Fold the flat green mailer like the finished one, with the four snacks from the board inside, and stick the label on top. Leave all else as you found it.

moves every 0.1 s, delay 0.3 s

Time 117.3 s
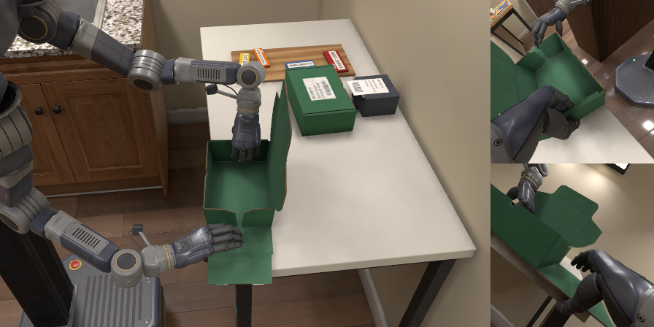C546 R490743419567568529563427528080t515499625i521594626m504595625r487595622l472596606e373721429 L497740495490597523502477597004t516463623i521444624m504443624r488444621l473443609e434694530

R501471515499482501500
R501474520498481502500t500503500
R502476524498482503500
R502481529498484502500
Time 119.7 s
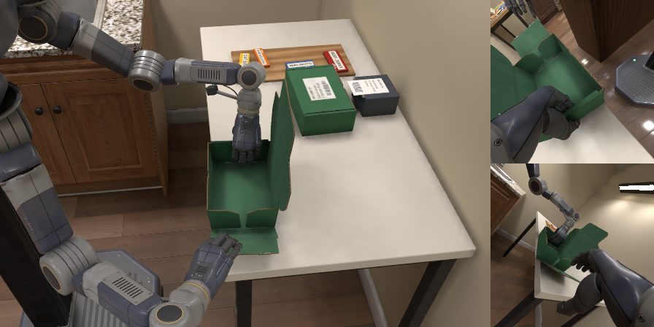C546 R490719388526584548519447583080t515499624i521594626m504594625r487595622l473596607e417709383 L497740495490597523502477597004t516463623i521443624m504444624r488445621l473443609e434694529

hold
hold
hold
R500499503
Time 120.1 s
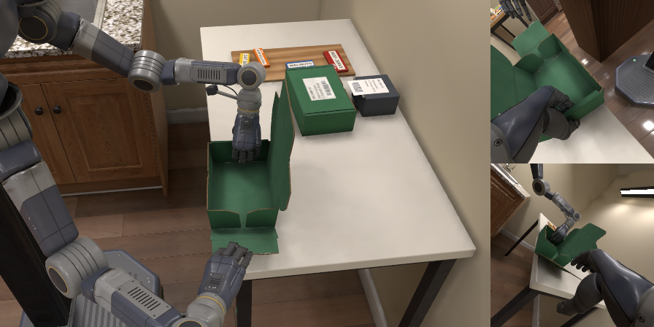C546 R494720384526583549514447583080t515499624i521594626m504594625r487595622l473596607e421704379 L497740495490597523502477597004t516463623i521443624m504444624r488445621l473443609e434694529

hold
hold
hold
R505509501t500505500i500496500m500495500r500496500l500497501
R510519500500499500500
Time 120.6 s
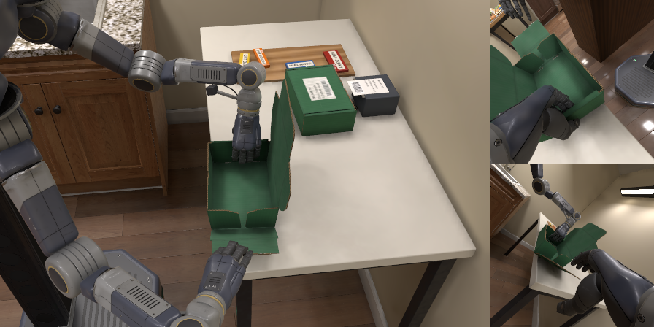C546 R495720384526583549514447584080t515499624i521594626m504594625r487595622l473596607e421705379 L497740495490597523502477597004t516463623i521443624m504444624r488445621l473443609e434694529

R511527500t500505500m500495500r500496500
R509530501t500504500i500496500m500496500r500496500l500496502
R504519512t500504500i500499500m500499500
R500502523t501514500i500494500m500497500
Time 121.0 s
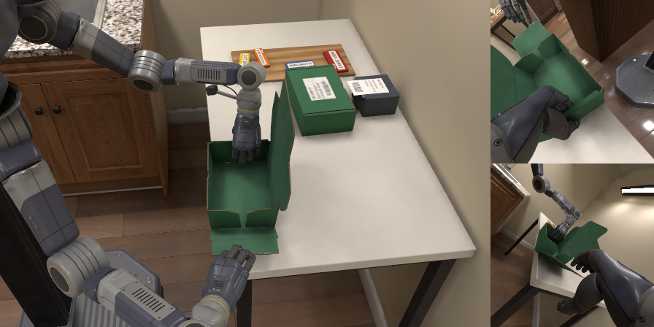C546 R497724384526583549514447583073t515502624i521591626m504590625r487592622l473593607e423703379 L497740495490597523502477597004t516463623i521443624m504444624r488445621l473443609e434694529

R498487527t500503500i500499500m500499500
R498478527t500498500i500499500
R498476528m500501500 Lt503471486i499514494r501503499
R498479529
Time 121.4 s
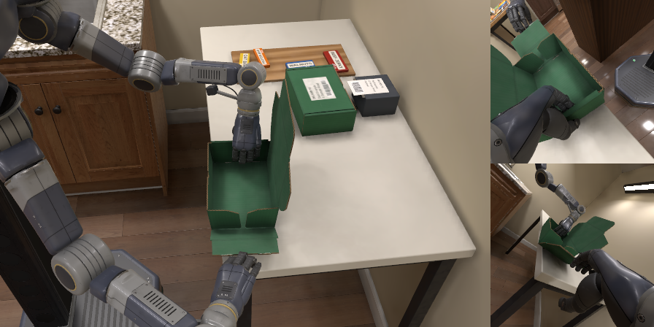C546 R499732389525583549514447584063t515509624i521588626m504587625r487588622l473590609e423705382 L497740495490597523502477597004t516463623i521443624m504444624r488445621l473443609e434694530

R498485531502499500500i500502499m501500500
R498491532503499500500
R498495532503498500500e495507510
R499495532502498500500i500500501e495506509
